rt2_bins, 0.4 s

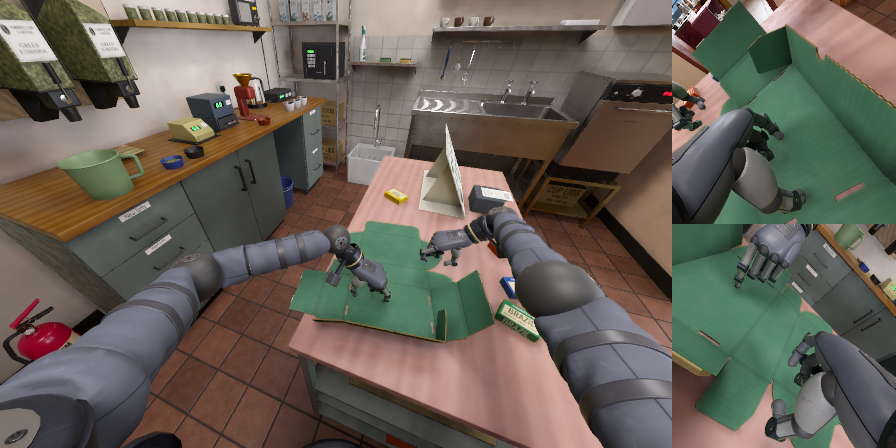R 664 -184 42, -1 10 -99, -6 99 10, 29, tips 16 17 107, 16 77 107, 6 44 74, -10 40 66, -22 39 60. L 514 6 16, 1 0 -100, 2 100 0, 47, tips 14 -5 123, 15 -89 124, 6 -44 74, -10 -40 66, -21 -39 60. Base. Camera 133 19 597, 75 17 -64, 23 -97 0

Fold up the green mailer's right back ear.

0 121 120 126 128 128 126 179 128 128 128 128 128 128 128 128 128 128 128 128 128 128 128 128 128 126 128 128 128 132 128 128 128 128 128 128 128 128 128 128 128 128 128 128 128 128 128 128
